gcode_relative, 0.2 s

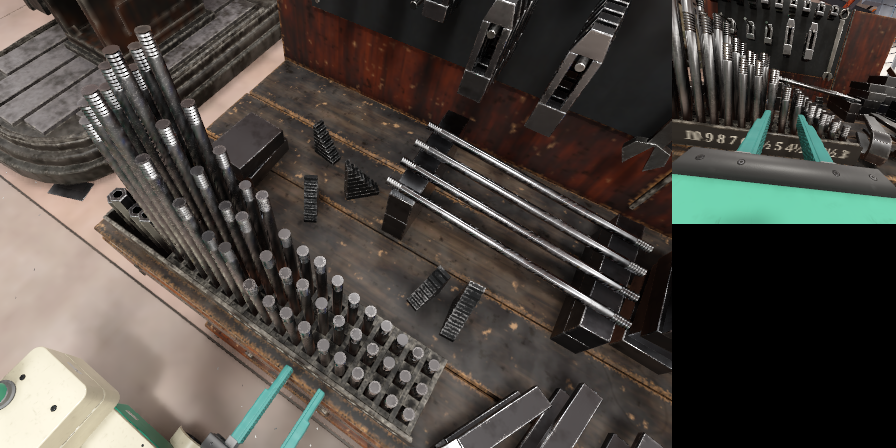R 322 539 107, 0 100 -2, 100 0 0, 48. Camera 401 512 722, -27 41 -87, 83 56 0

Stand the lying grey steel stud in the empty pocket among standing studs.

G91 G1 X0.7 Y-26.8 Z22.1 A-4.9 B0.0 C0.1 S80.5
